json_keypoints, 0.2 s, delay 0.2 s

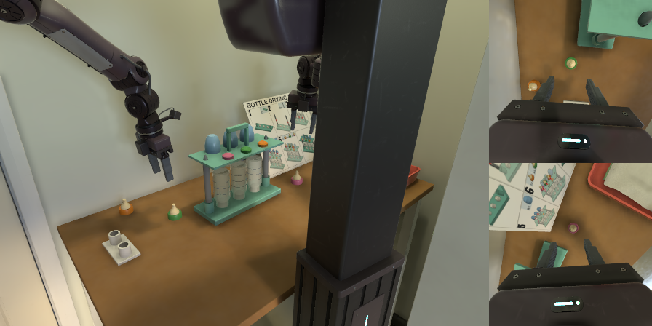R 389 -291 211, 13 -3 -99, -76 -64 -8, 53. L 406 196 159, 3 -14 -99, -97 -22 1, 62. Base. Camera -421 394 556, 79 -45 -41, -50 -87 -1
{"right": {"points": [373.3, -287.4, 329.6, 417.4, -267.4, 213.8, 361.4, -314.5, 207.6]}, "left": {"points": [402.7, 212.2, 277.4, 365.6, 186.8, 158.8, 445.8, 205.1, 158.3]}, "base": [0.0, 0.0, 0.000]}

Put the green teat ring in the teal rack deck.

{"right": {"points": [372.9, -287.7, 329.6, 416.9, -267.4, 213.8, 360.9, -314.5, 207.6]}, "left": {"points": [403.8, 206.3, 223.1, 367.2, 180.4, 104.3, 447.9, 198.9, 104.3]}, "base": [-0.2, 0.2, 0.000]}
